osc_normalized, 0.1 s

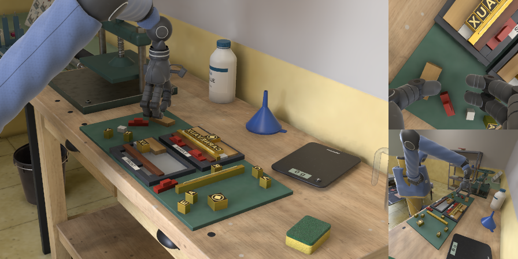R 707 -469 946, -2 1 -100, -99 -12 2, 38, tips 0 -31 158, 15 29 161, -15 29 160. Base. Camera -679 -1281 1626, 81 41 -42, 45 -89 1

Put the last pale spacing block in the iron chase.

[0.089, 0.027, -0.026, 0.000, -0.004, -0.127, 0.50, 0.000, 0.000, 0.000, 0.000, 0.000, 0.000, 0.000, 0.000, 0.000, 0.000, 0.000, 0.000]
